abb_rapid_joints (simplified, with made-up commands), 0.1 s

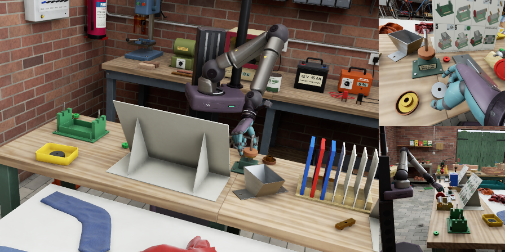R joints -69 52 -55 125 -6 -5 114, 512 79 37, 42 24 -88, 49 -87 0, 47, tips 15 4 125, 15 89 126, 6 44 74, -10 40 66, -21 39 60. Torso joints 696. Base. Camera 1991 -454 733, -91 17 -37, 15 98 9
MoveAbsJ [-69.2,52.5,-55.2,125.0,-6.4,-5.2,113.6], v10, fine, tool0;
g_MoveTo 47.4;
Set_thumb [15.1,3.9,124.7];
Set_index [14.8,88.9,125.5];
Set_middle [6.2,43.8,73.9];
Set_ring [-9.9,40.4,66.0];
Set_little [-21.5,38.8,59.7];
Set_torso [696.5];
Set_base [0.0,0.0,0.0];

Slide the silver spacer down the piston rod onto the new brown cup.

MoveAbsJ [-68.2,55.7,-53.4,124.6,-4.8,-7.4,114.4], v150, fine, tool0;
Set_thumb [15.1,4.0,124.7];
Set_index [14.8,88.7,125.6];
Set_middle [6.2,43.8,74.1];
Set_ring [-10.0,40.4,65.5];
Set_little [-21.3,38.8,59.7];
Set_base [0.2,0.0,0.0];
